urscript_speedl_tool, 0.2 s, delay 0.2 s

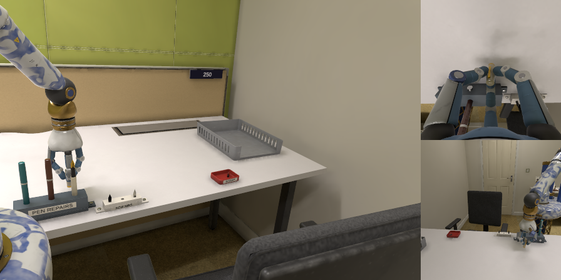R -378 437 815, 0 100 3, 100 0 3, 9, tips 0 -13 146, 11 7 145, -11 6 146. Base. Camera 495, 3 34 94, 100 -9 0

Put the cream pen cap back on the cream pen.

speedl(in_tool([-0.088, 0.051, -0.194, 0.00, 0.00, 0.00]), a=5)
rq_move(255)
set_thumb([0.000, 0.000, 0.000])
set_index([0.000, 0.000, 0.000])
set_middle([0.000, 0.000, 0.000])
set_base([0.000, 0.000, 0.00])
